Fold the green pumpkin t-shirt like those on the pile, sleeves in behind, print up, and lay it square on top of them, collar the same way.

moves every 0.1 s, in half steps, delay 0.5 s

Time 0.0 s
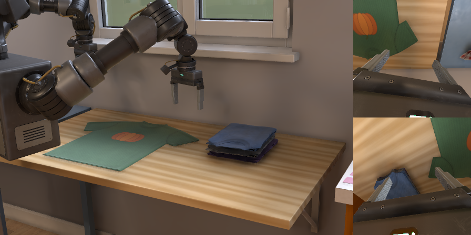C517 R506616669500600500429500571110e488534611 L402604770500600500430500571110e342526751

hold
B500500495
B500500481
R501500498 B500500463
L506498496 B500500448
R505502493 B500500438
R502500494 L504498495 B500500434
B500500437
B500500446
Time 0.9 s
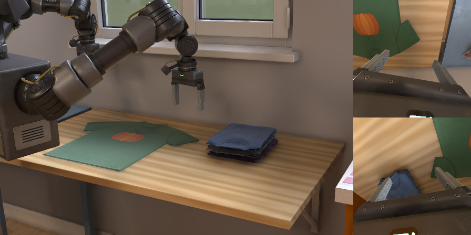C517 R509616659500600500435500576110e488534604 L412604766500600500435500576110e349526752

B500500459
B500500477
R499500504 L497502503
R498500506 L495502507
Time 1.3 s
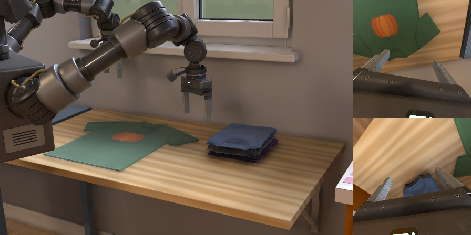C517 R514616631500600500448500585110e482534579 L436604753500600500448500585110e374526750

L496500505
hold
R501500498
hold
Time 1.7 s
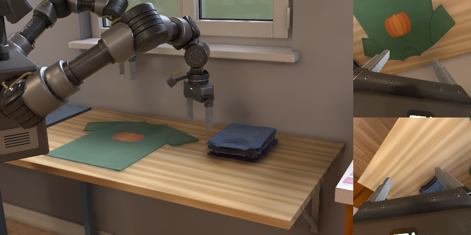C517 R514616618500600500455500589110e479534568 L447604746500600500455500589110e384526747

hold
hold
R492500504500492500500 L503504499500506500500
R488502504500484500500 L506510496500510500500
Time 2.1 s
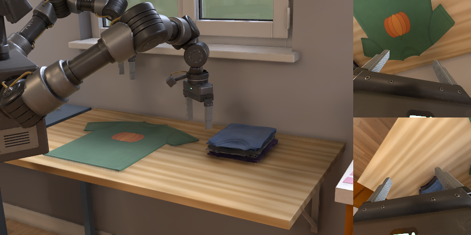C517 R514616619500600500455500589110e479534569 L446604747500600500455500589110e384526748

R485504507500480500500 L508514494500514500500
R482504508500478500496 L508514494500516500496
R480504510500476500500 L508514494500516500500
R480502508500476500495 L508514494500516500500
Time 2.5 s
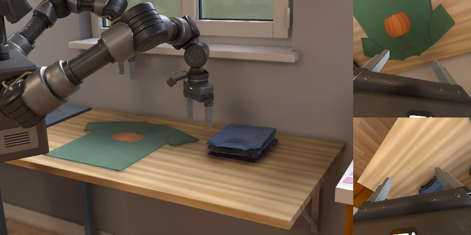C517 R513616619500600500453500589110e479534569 L446604747500600500456500590110e384526748

R480504508500476500500 L510514495500518500500
R480504510500474500500 L510516495500518500497
R480504510500474500500 L510516495500518500500
R478504509500472500497 L510518495500518500500
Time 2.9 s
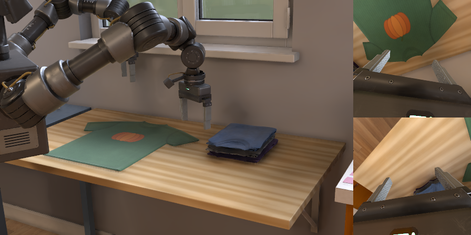C517 R510617621500600500441500581107e478533569 L448607746500600500465500594106e386528747

R478504509500472500500 L510516495501520498500
R475506510500470500500e494492504 L511516493501520498497
R475506510500470500500e494490506 L511518493500522500500
R475506510500470500496 L513518494500522500500
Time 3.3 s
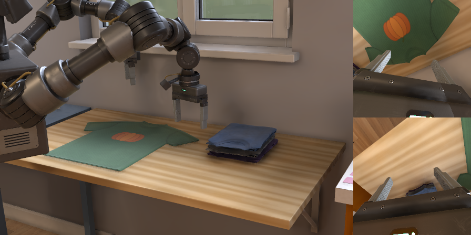C517 R506618623500600500426500568102e478533569 L450611744500600500478500598103e388529747

R475506510499468502500 L512518496500522500500
R475506510501468503500 L513518494500522500496
R473506510502468501500 L513518494500522500500
R473508510500468500496 L513518494500522500500e515516501
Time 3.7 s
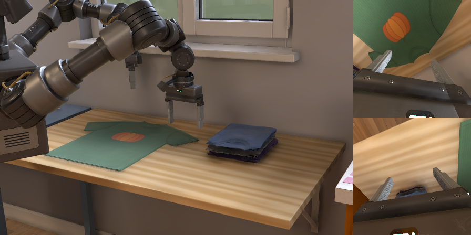C517 R502619625501600500416501554102e477531570 L452614743500600500490500600100e390531746

R473508510500466500500 L513518494500522500500e515518501
R473508511500464500500 L512518496500524500496
R473506511500464500500 L512518496500524500500
R471506511500466500496 L513516494500524500500
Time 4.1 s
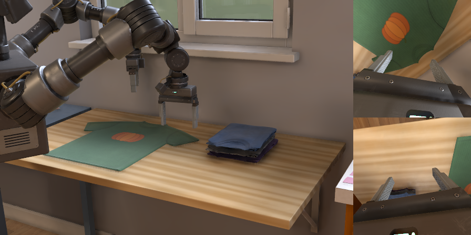C517 R497620627500600500406500534098e477531570 L454617742500600500506500600096e393532745

R471508511500466500500 L513518492500526500500
R471508511500464500500e493492513 L515518495500526500496e515520501
R473508511500464500500 L515518495500526500500e514522503
R471508511500462500496 L514518497500524500500e513516498
